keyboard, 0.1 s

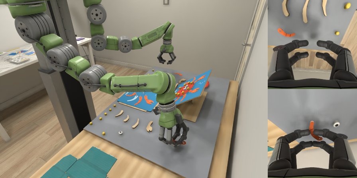R 136 534 441, 21 94 -27, 80 0 61, 6, tips 18 -12 131, 18 10 130, -18 7 130, -18 -6 130. L 212 503 1151, 0 100 0, -90 0 44, 19, tips 18 18 131, 18 -18 131, -18 -18 130, -18 17 130. Base. Camera 580, -3 53 85, 100 6 0

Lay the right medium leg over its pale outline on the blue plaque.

R> a11 w24 q5 x6 index 0 -2 -1 middle 0 -1 -1 ring 0 1 -1 L> x1
